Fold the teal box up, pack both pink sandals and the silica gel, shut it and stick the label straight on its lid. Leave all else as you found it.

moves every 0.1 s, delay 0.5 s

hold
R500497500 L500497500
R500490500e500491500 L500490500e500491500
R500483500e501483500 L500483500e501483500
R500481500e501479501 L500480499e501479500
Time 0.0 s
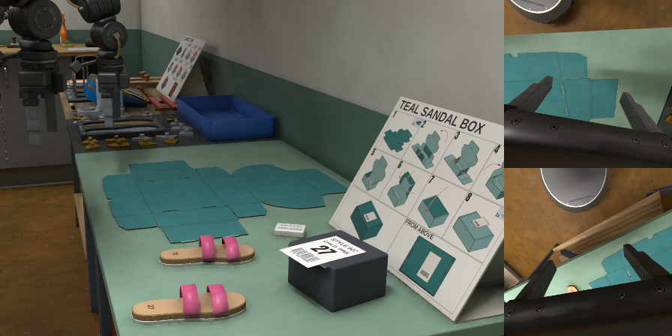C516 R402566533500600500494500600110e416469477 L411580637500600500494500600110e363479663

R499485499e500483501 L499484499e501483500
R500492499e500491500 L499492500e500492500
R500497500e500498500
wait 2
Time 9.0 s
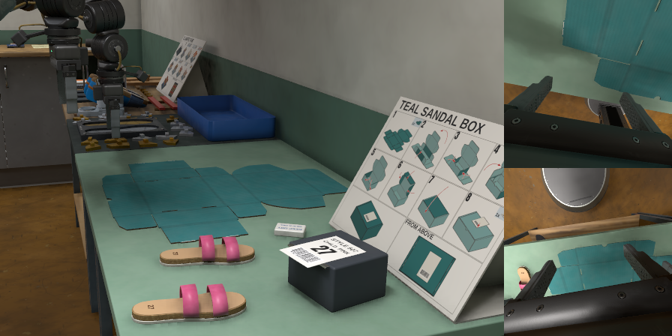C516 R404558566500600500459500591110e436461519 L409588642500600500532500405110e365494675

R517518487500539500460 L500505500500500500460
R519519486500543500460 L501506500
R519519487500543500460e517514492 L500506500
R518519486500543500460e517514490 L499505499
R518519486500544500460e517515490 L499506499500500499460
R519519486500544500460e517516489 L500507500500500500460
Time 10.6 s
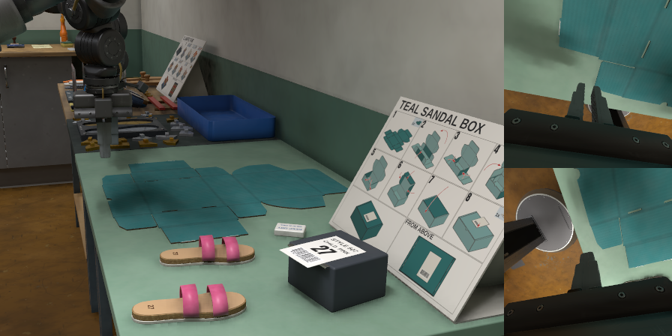C516 R427581550499600500598501519000e458481507 L409596642500600500532500405005e367499676

R519520486500543500500e509519484 L500504500
R519520486500543500500 L500503500
R514515489500533500500 L500502500
R506506495500515499500 L500501500
R501501499
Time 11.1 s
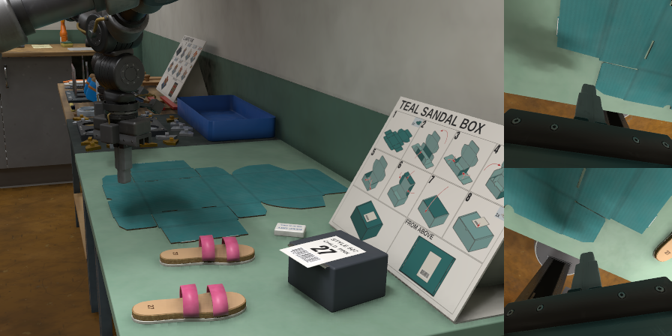C516 R437592543500600500581500441000e465490498 L409599642500600500532500405000e368501676

hold
hold
hold
hold
hold
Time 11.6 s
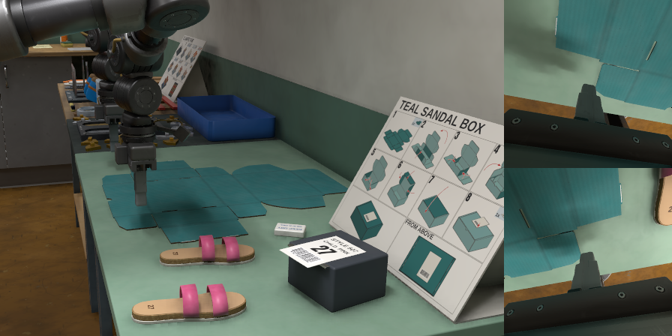C516 R445601537500600500532501405000e469498491 L410600642500600500532500405000e368502676

hold
R499522503 L501522496
R498542506499500501500 L503542492
R499540505 L503541494
R500525503 L502525498
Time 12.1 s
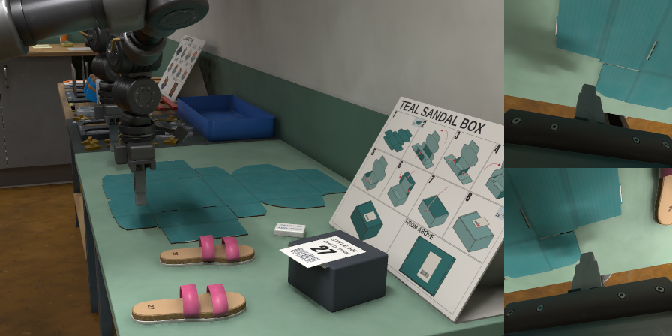C516 R445601537500600500532500405000e469498491 L410600642500600500532500405000e368502676

R498511503 L500510496
R497502505 L500501493
R498498505 L501498495
R499495504e499492502 L502495498
R499488504501500500500 L502488497
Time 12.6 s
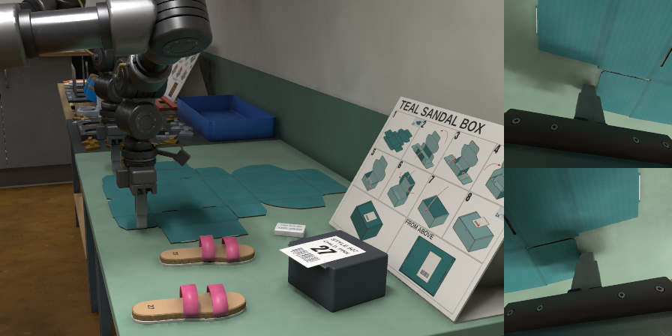C516 R445614539499600499532499405000e470509495 L411614640499600500532500405000e373511675

R497482505 L502482495e500485498
R496477508 L502477491
R497478509 L503478490
R500493500 L501493500
R503508490 L497509511
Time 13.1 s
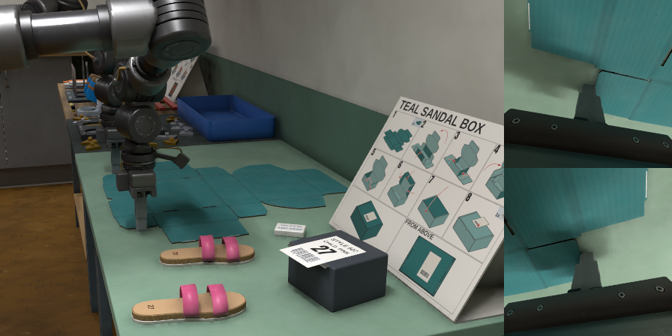C516 R445615540500600499532499405000e469510497 L411614639499600500532501405000e374513674

R504510489 L496511511
L498504505
hold
hold
R501512499 L501511500
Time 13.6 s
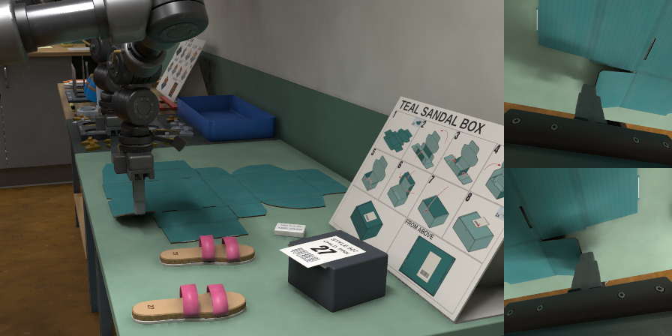C516 R444607541500600499532499405000e468504497 L411607638500600500532500405000e374506673

R501522499 L502521499
R500517503 L503517495
R498504508 L503504492
R497493508 L502493492
R497486506 L501486494
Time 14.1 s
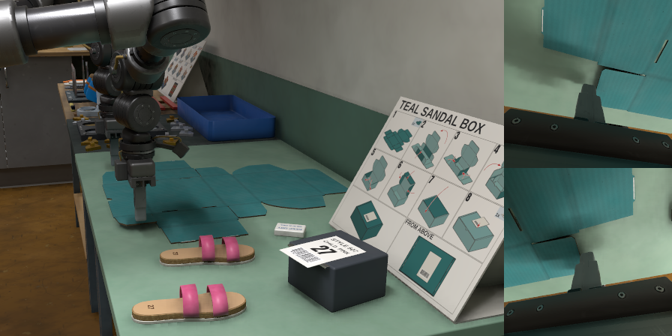C516 R445609539500600500532500405000e469506494 L410610640500600500532500405000e372508675

R497482508e497483505 L502483492
R497482510 L503483490
R496483513 L504483488
R495484516 L505484485
R493486521 L507486480
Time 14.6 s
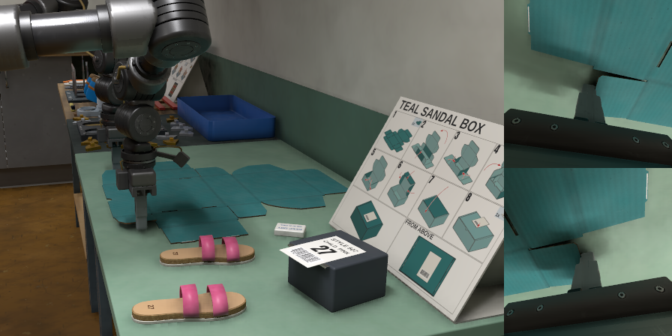C516 R444613540500600499532499405000e469510497 L411613638500600500532500405000e375512674

R492490525 L508489475
R491495530503500501500 L510495471497501499500e517494485
R492497529504501501500 L510498472496500499500
R491500527507501502500 L509500474494500498500
R491503524508500503500 L507503476492500497500
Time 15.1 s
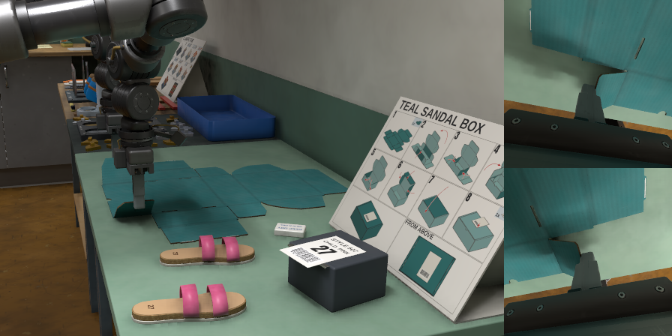C516 R443604545500600499532499405000e467502500 L413604633500600501532501405000e376506672

R492508522508500502500 L507507478492500498500
R494512520506500501500e499512508 L506512480494500499500
R495517517503500501500 L506516483497500499500
R496519513 L504518486
R497518509497500499500 L503518490503500500500
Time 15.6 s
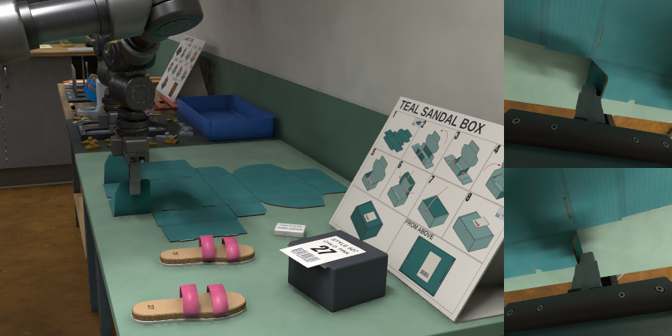C516 R438602560497600506531507405000e465502508 L418602619502600494532493405000e384504666

R498516505495500498500 L502516494505500502500
R499512502495500498500 L501512497506500502500
R500506500495500499500 L500505500505500501500
R502491493496500499500 L497491507504500501500
R505477486496500499500 L495479514503500501500
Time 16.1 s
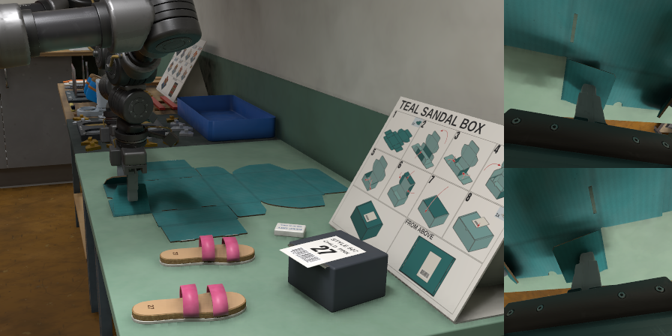C516 R435610569495599512531513406000e464510513 L421610610504599487532487406000e387511664

R506469483497500499500 L495470517503500501500
R506469480497500499500 L494469519503500501500e487471507
R511479468498500499500 L490478532503500501500
R520489458e512485461 L491489547
R537500468 L511500547
